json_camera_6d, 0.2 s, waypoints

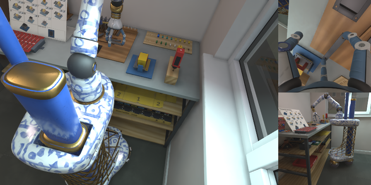R -169 -336 1103, -18 80 57, 23 -53 82, 115, tips 0 -71 147, 56 28 148, -56 27 148. Base. Camera 1628, 10 -62 -78
{"arm": {"position": [-0.169, -0.336, 1.103], "rotation": [-0.958, -0.273, 0.091, 0.229, -0.528, 0.818], "gripper": 0.115, "thumb": [0.000, -0.071, 0.147], "index": [0.056, 0.028, 0.148], "middle": [-0.056, 0.027, 0.148]}, "base": [0.000, 0.000, 0.000]}

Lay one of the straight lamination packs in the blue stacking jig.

{"arm": {"position": [-0.150, -0.340, 1.084], "rotation": [-0.921, -0.353, 0.163, 0.333, -0.500, 0.800], "gripper": 0.100, "thumb": [0.000, -0.070, 0.146], "index": [0.040, 0.025, 0.149], "middle": [-0.039, 0.025, 0.149]}, "base": [0.000, 0.000, 0.000]}
